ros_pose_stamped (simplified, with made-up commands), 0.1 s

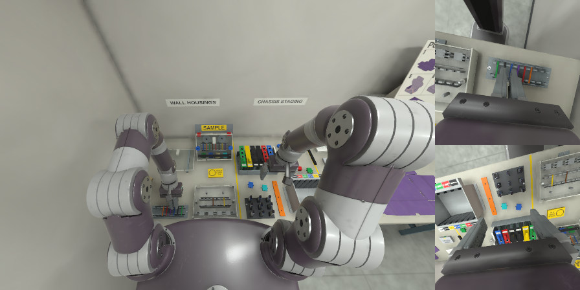R 321 -238 255, 0 0 -100, 0 100 0, 94. L 259 207 75, -43 -2 -90, -3 100 -1, 10. Base. Head 0 52. Camera 18 0 846, 62 0 -78, 0 -100 0
right_pose: {position: {x: 0.3214, y: -0.2383, z: 0.2549}, orientation: {x: 0.000, y: -1.000, z: 0.000, w: 0.001}}
right_gripper: {position: 0.0940}
left_pose: {position: {x: 0.2588, y: 0.2066, z: 0.0745}, orientation: {x: 0.013, y: -0.976, z: 0.006, w: 0.219}}
left_gripper: {position: 0.0100}
base: {forward: 0.0000, left: 0.0000, turn_left: 0.000}
head: {pan: -0.001, tilt: 0.899}

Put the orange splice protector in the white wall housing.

right_pose: {position: {x: 0.3210, y: -0.2379, z: 0.2551}, orientation: {x: 0.000, y: -1.000, z: 0.000, w: 0.000}}
left_pose: {position: {x: 0.2508, y: 0.2555, z: 0.0629}, orientation: {x: 0.011, y: -0.976, z: -0.001, w: 0.219}}
base: {forward: -0.0001, left: 0.0001, turn_left: 0.001}
